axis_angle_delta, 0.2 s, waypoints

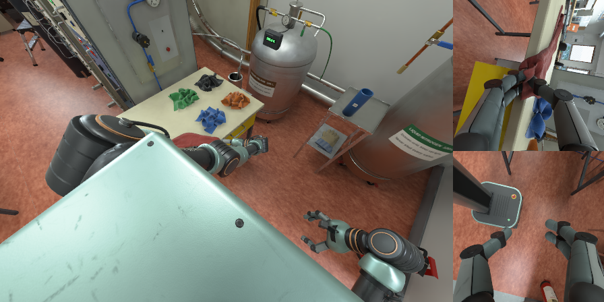R 321 -156 892, -5 43 -90, 96 25 7, 55, tips 0 -36 145, 12 35 147, -12 36 147. L 430 369 784, -39 83 -40, -17 36 92, 0, tips 0 6 146, 12 -5 147, -12 -7 148. Base. Head 40 60. Camera 104 43 1517, 38 32 -87, 64 -77 0

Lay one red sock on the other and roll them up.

right position: 0.0 0.0 0.0; rotation: -0.67 -0.74 -0.01 0.1; gripper: 5.5; thumb: 0.0 0.0 0.0; index: 0.0 0.1 0.1; middle: 0.0 -0.1 0.0
left position: 0.0 0.0 0.1; thumb: 0.0 -2.6 -1.6; index: 0.0 1.9 -1.0; middle: 0.0 2.2 -1.1
base: 0.0 0.0 0.0
head: -0.1 0.0
